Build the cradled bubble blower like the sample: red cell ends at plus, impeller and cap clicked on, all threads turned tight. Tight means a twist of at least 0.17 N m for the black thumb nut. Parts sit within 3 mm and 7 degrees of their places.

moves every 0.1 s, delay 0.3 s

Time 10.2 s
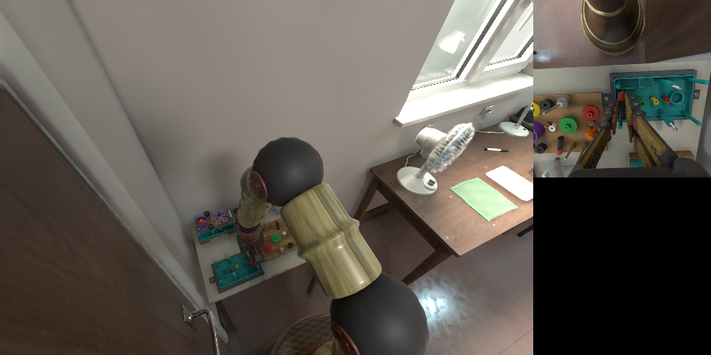C547 R487728350500600500408500461013e510564312

hold
hold
hold
hold
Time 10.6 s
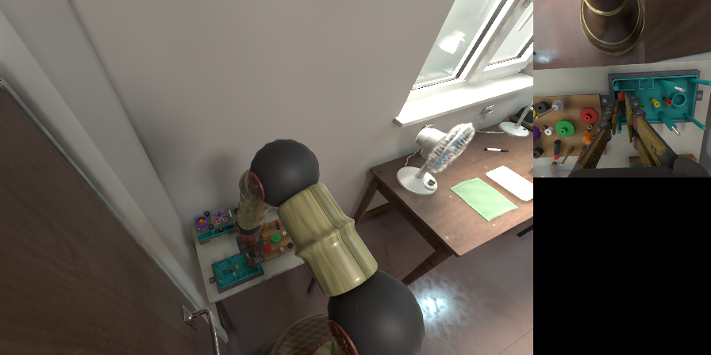C547 R487730350500600499408500462013e510565313

R502499499500500500510
hold
hold
hold
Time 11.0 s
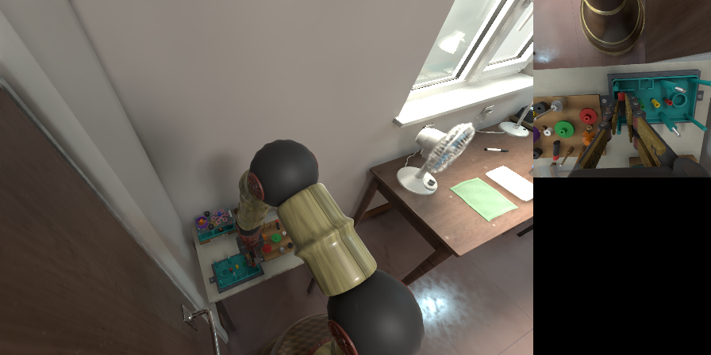C547 R487730350500600500408500462013e509566313

hold
hold
R501497499
R500492500
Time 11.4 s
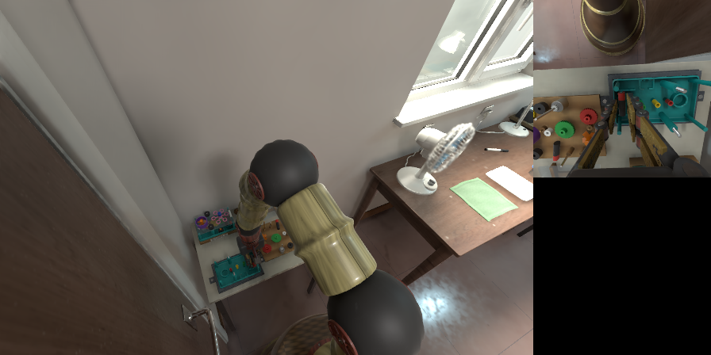C547 R487731349500600500408500462023e509566313

R500487500
R501490499
hold
hold
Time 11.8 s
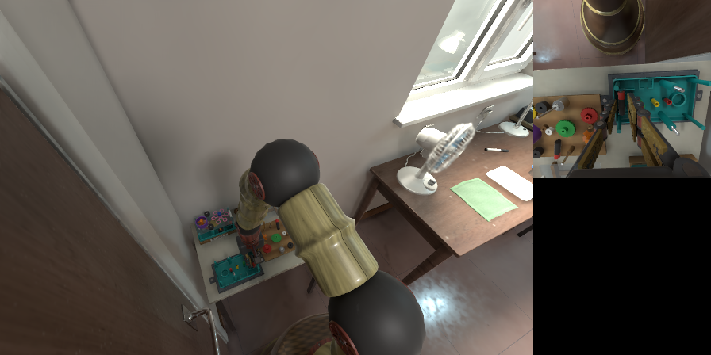C547 R487729349500600500408500462023e510565313

R501498500500500500477
hold
hold
hold
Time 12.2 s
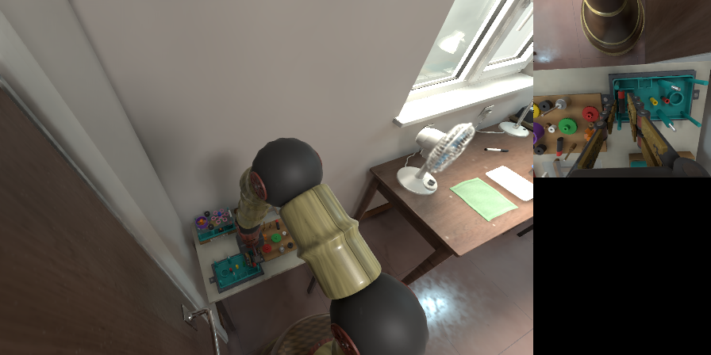C547 R487727349500600500408500462023e510563312

hold
hold
hold
hold
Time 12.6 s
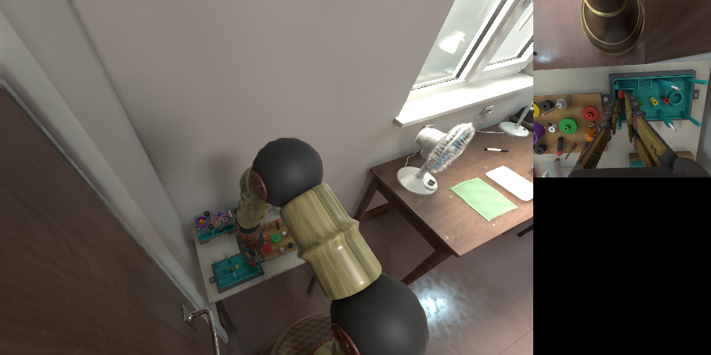C547 R487727349500600500408500462004e511563312

R501499499
R501502499
R501505499
R501507500
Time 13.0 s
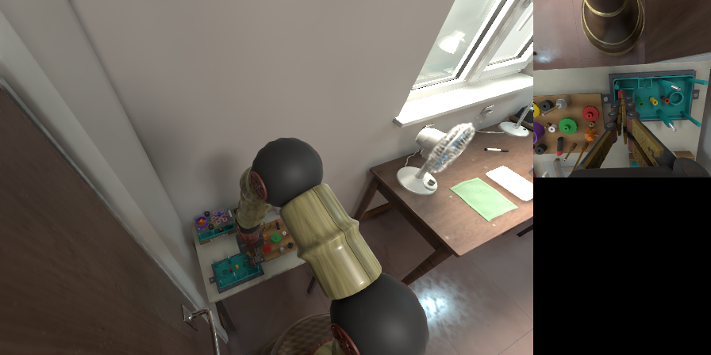C547 R487727349500600500408500462000e510563312

R501506500
R501507499
R502508498
R502509497
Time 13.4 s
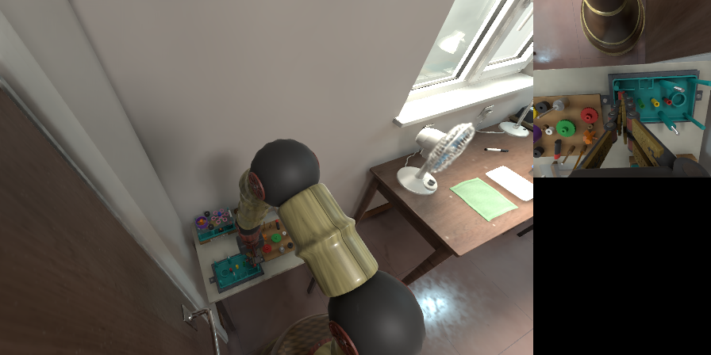C547 R487730350500600500408500462000e510565313

R503509497
R503510497
hold
hold
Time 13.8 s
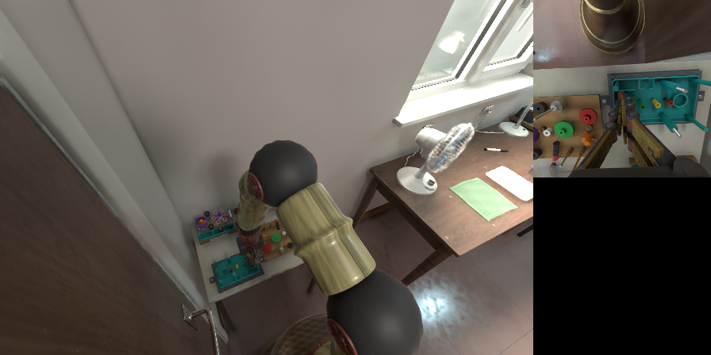C547 R486731350500600500408500462000e509566315

R502503498
R501495499500500500540
R502483500500500500540
R504469503500499500540
R509459511500492500540
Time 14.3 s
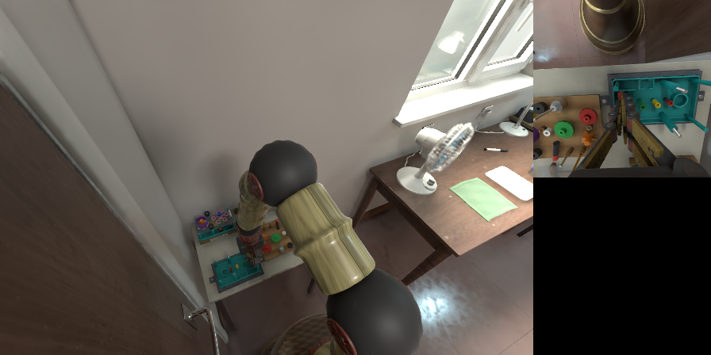C547 R486731350500600500408500462000e509566315

R514459521500483500540
R520471534499473500540
R524486541499465500540
R525500543500462500500
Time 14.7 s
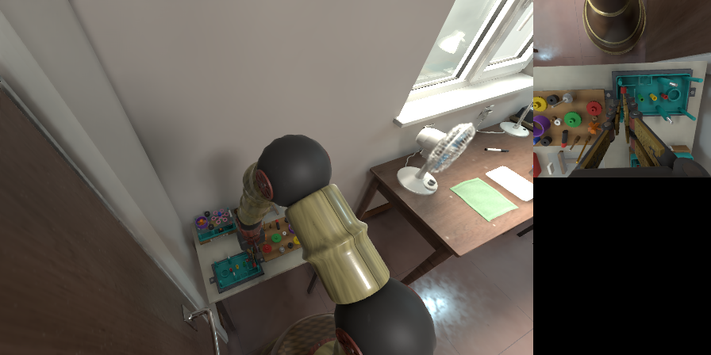C547 R489718353500600500411500454013e516557308

R525506541500461500500
R525509539501460499500
R525510539501460499500
R525511540501462500500
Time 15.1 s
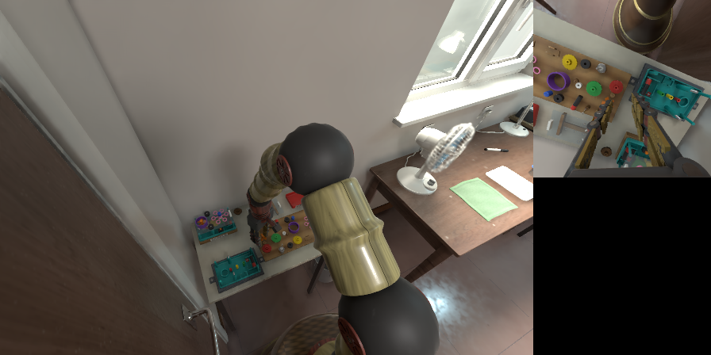C547 R498714370499600499443499418048e522560316

R524511540501466500500
R519510532501475500500
R513508521501485500500
R507503509
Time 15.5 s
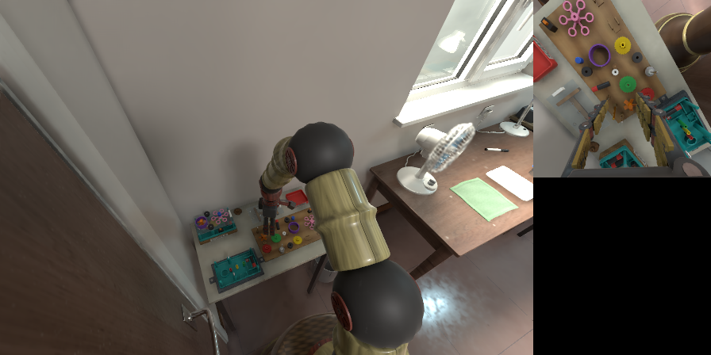C547 R508719387500600499496499400057e527567327

hold
hold
hold
R500507499
